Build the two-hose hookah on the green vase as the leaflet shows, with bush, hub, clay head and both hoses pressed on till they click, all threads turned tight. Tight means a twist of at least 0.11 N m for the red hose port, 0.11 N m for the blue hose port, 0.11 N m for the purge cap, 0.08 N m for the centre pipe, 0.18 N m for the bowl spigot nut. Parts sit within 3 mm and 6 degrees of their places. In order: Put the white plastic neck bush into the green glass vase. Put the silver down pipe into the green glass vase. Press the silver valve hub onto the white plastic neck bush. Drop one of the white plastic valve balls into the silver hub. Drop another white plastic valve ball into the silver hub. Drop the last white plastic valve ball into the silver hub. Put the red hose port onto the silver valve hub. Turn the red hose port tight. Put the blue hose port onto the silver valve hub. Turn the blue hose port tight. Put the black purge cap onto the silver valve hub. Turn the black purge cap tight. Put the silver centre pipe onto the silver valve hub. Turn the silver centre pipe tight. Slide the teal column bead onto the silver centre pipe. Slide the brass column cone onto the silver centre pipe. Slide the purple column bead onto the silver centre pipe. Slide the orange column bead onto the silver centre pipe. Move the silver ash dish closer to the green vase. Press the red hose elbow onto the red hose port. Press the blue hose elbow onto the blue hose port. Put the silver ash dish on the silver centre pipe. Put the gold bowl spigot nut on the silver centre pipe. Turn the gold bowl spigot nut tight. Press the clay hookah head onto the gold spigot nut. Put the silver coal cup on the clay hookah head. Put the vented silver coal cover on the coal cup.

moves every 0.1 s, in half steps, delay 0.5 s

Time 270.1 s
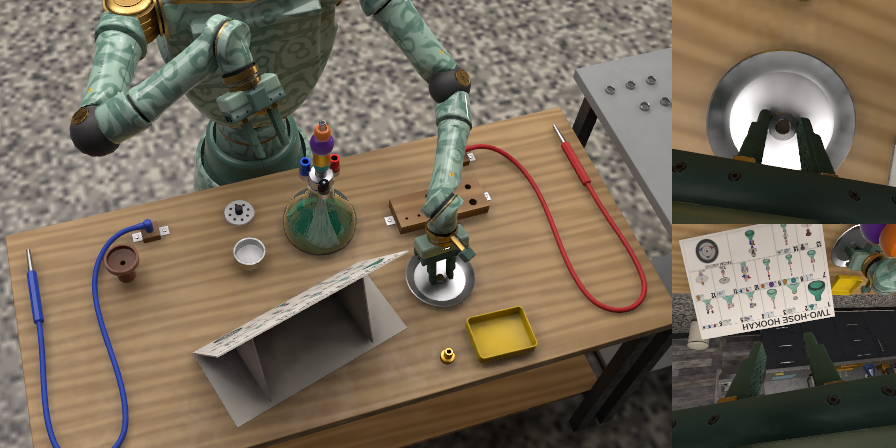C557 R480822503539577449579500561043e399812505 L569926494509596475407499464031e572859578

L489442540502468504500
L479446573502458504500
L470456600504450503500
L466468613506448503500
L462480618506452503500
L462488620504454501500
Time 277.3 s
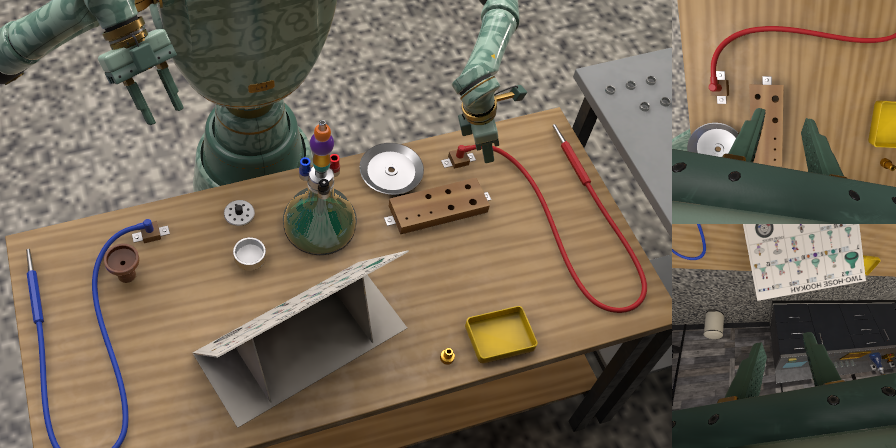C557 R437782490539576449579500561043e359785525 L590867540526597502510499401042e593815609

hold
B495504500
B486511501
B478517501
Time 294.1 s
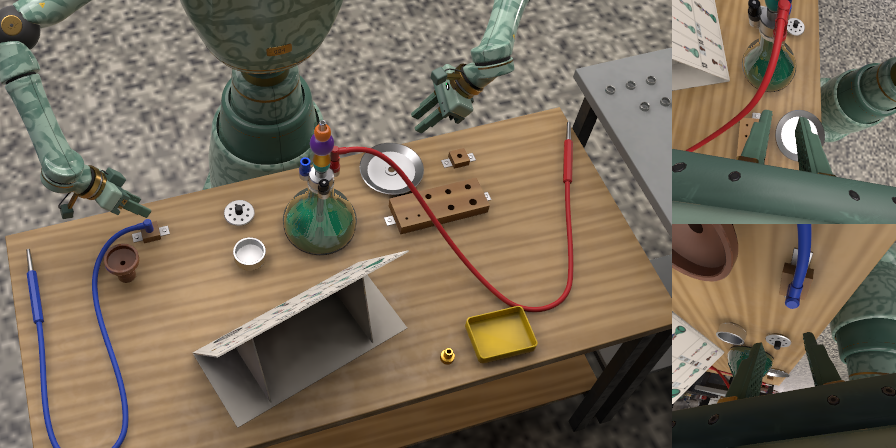C557 R406903522561578515453520586043e352816568 L551856548439579490485500599027e600811624

hold
R500500500
R500500500
R500500500
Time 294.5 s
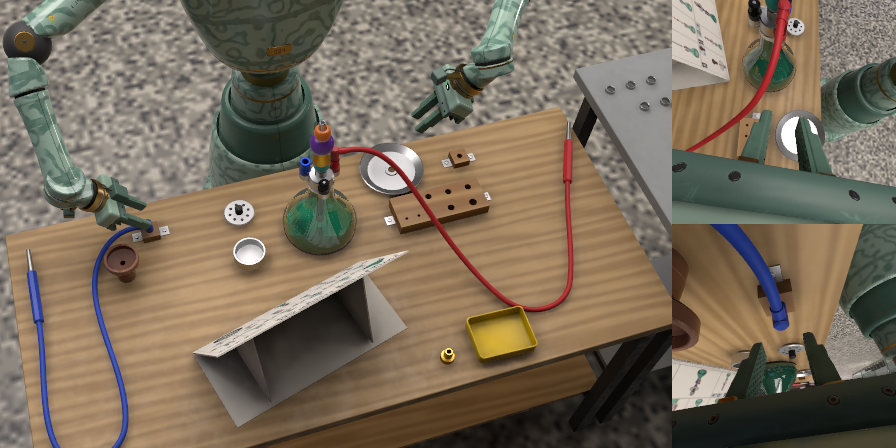C557 R406909523562576518469502595043e355820565 L551856548439579491485500599027e600811624

R500508500
R500518500
R500528498
R500536498498500500500e514534502
R500534500e513536507
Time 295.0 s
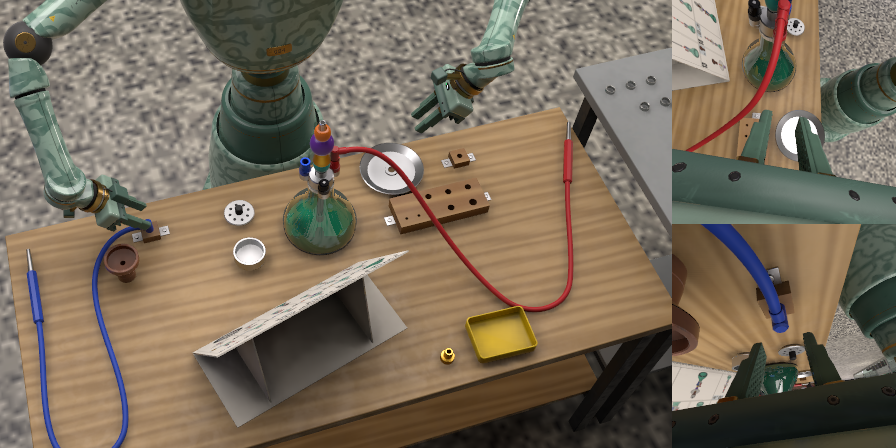C557 R406909523562576518470502595043e355820565 L551856548439579491485500599027e600811624

R500524502
R500514500
R500508500
hold
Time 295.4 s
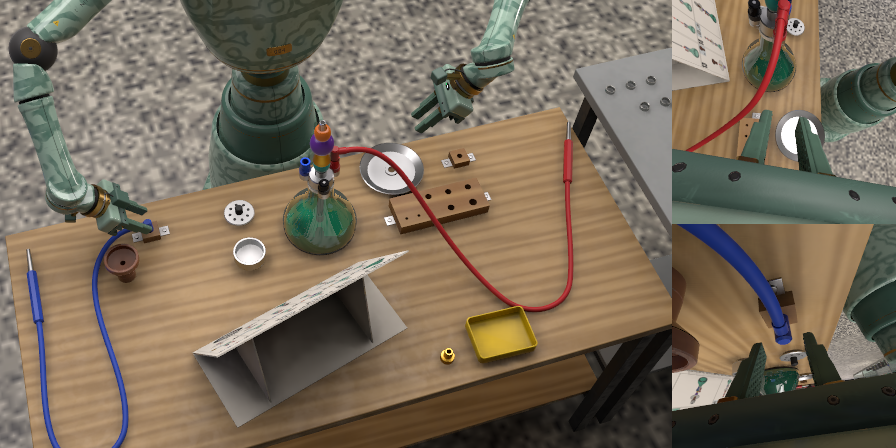C557 R406915522562576518469502595043e358825565 L551856548439579491485500599027e600811624

R500500500
hold
R500498500500500498460
R500498500500500498460
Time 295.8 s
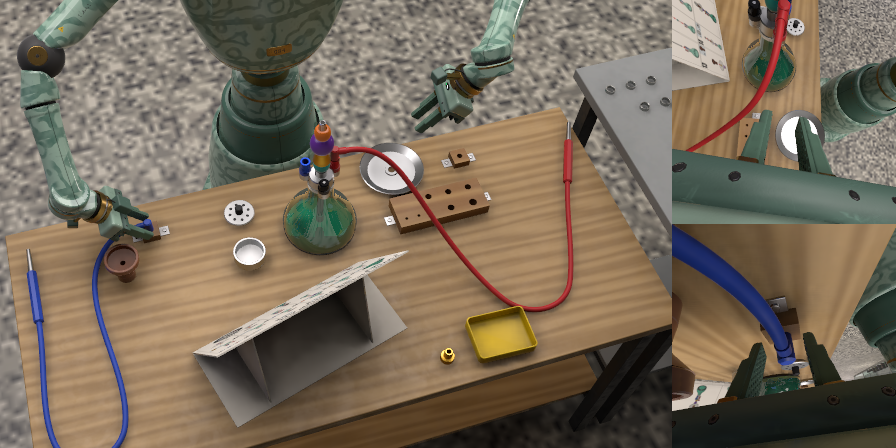C557 R406919522562577518470502595043e360828565 L551856548439579491485500599027e600811624

R498500500500500500472
hold
R500494500
R498482500
R498462502
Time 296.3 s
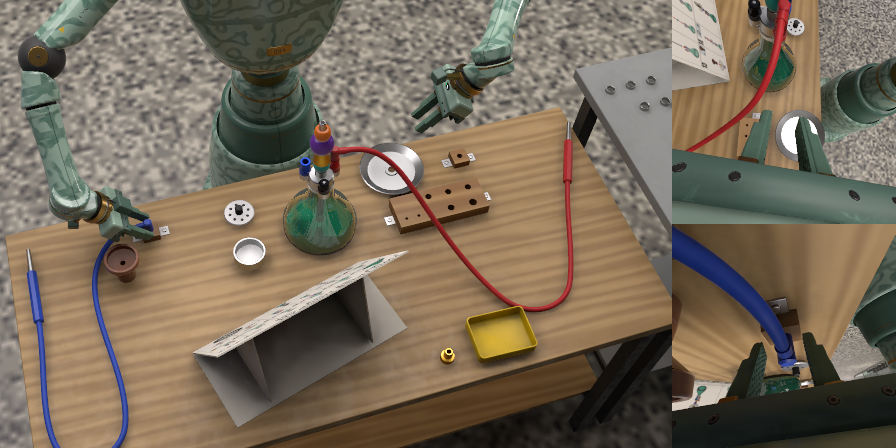C557 R406919522562576518470503595018e360829565 L551856548439579491485500599027e600811624

R496438502
R496422500
R496416500
R498416502
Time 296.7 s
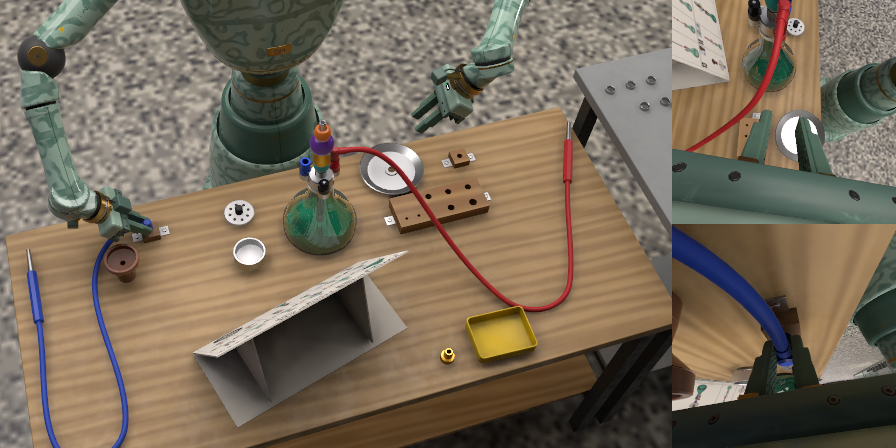C557 R406918522562576518470503595017e359827565 L551856548439579491485500599027e600811624

R498420502
R500434500
R506458499
R508478499
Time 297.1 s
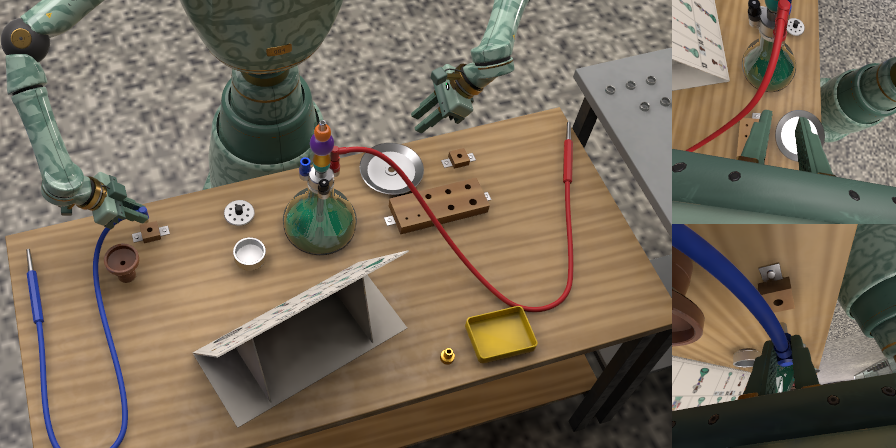C557 R405902522562577517470503595017e352817568 L551856548439579491485500599027e600811624

R504490500500500500500
hold
hold
hold
